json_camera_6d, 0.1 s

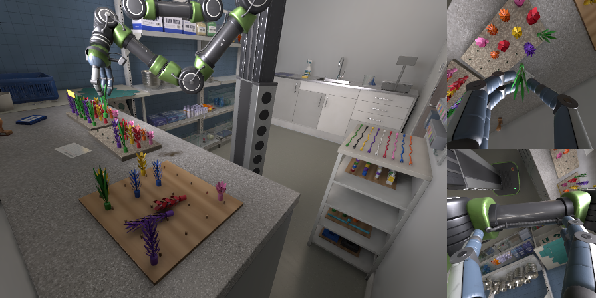R -229 -778 1015, -6 89 45, -91 14 -39, 126, tips 0 -75 146, 12 74 147, -12 74 147. L -438 -209 758, -14 90 42, 5 43 -90, 16, tips 0 17 144, 12 -17 146, -12 -15 146. Base. Camera 1324, 6 -89 -45
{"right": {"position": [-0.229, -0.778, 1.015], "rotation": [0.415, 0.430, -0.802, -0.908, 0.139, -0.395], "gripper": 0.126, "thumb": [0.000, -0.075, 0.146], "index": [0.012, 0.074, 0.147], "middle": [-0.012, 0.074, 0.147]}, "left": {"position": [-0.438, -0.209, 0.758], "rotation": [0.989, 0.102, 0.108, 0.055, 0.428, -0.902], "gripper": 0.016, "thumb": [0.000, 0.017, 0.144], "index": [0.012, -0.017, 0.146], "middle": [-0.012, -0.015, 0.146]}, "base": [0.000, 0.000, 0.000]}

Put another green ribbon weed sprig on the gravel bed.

{"right": {"position": [-0.229, -0.778, 1.014], "rotation": [0.414, 0.431, -0.802, -0.908, 0.139, -0.395], "gripper": 0.126, "thumb": [0.000, -0.075, 0.146], "index": [0.012, 0.074, 0.147], "middle": [-0.012, 0.074, 0.147]}, "left": {"position": [-0.447, -0.174, 0.792], "rotation": [0.989, 0.030, 0.144, 0.113, 0.471, -0.875], "gripper": 0.002, "thumb": [0.000, 0.013, 0.144], "index": [0.012, -0.013, 0.145], "middle": [-0.012, -0.012, 0.145]}, "base": [0.000, 0.000, 0.000]}
